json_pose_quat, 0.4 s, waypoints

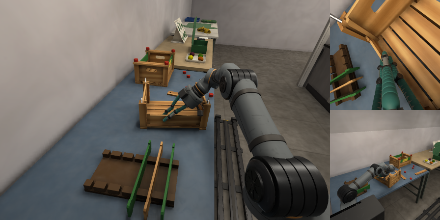R 533 -477 840, 67 16 -73, 23 -97 0, 13. Base. Camera 396 204 1361, 17 -81 -56, -97 -22 3
{"arm": {"position": [0.533, -0.477, 0.840], "rotation": [0.044, -0.923, -0.109, -0.366], "gripper": 0.013}, "base": [0.000, 0.000, 0.000]}

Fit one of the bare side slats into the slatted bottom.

{"arm": {"position": [0.533, -0.477, 0.838], "rotation": [0.048, -0.924, -0.108, -0.364], "gripper": 0.030}}
